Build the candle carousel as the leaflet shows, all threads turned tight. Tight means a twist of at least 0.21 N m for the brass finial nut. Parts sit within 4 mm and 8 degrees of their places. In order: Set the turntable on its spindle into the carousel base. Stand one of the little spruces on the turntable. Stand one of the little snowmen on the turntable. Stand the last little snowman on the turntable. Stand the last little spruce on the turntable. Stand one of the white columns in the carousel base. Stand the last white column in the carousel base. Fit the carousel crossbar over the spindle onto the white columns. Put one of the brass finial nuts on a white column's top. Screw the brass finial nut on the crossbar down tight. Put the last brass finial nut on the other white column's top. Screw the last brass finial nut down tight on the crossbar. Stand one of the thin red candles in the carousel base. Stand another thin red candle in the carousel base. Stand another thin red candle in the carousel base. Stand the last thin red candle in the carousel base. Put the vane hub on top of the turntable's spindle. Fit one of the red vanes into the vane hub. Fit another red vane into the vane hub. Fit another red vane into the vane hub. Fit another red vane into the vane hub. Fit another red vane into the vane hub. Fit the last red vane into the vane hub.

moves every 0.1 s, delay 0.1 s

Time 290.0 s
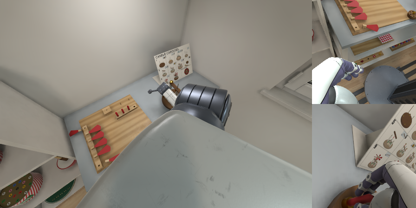C555 R517673400522597510494491599010t515534625i524559626m507559625r490541559l479540553e556628302 L434630174568574501541463417096t515512623i521394624m504394625r487393622l472396602e480589111 E442555

Rt500493500i500508500m500507500r500499504
Ri500505500m500504500r500499504
Rr500500504l500500502
Ri500499500r500500502
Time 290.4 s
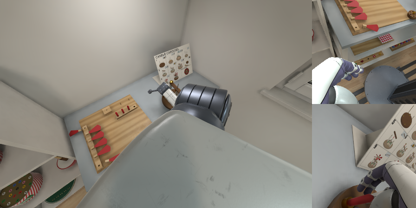C555 R517673400522597510494491599027t515526625i524568626m507568625r490540563l478540555e556628302 L434630174568574501541463417096t515512623i521394624m504394625r487393622l472396602e480589111 E442555

R500498500r500500502l500500502
R500489500l500500502
R500478500i500501500m500501500
R500469500
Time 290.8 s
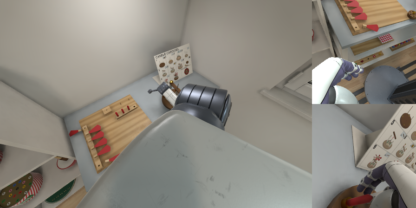C555 R517671400522597510494491599027t515526625i524567626m507568625r490540565l478540558e556628302 L434630174568574501541463417096t515512623i521394624m504394625r487393622l472396602e480589111 E442555

R498466499l501499501
R487472494500498501500
R473482488499496502500l500499501e496500504
R457491480498492503500
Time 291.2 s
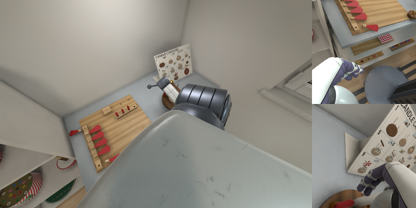C555 R515659399521597511493490599028t515526625i524568626m507569626r490540566l479539559e557627304 L434630174568574501541463417096t515512623i521394624m504394625r487393622l472396602e480589111 E442555

R446495475498489504500
R440500472497486505500
R437502472496483505500
R437505471495482505500
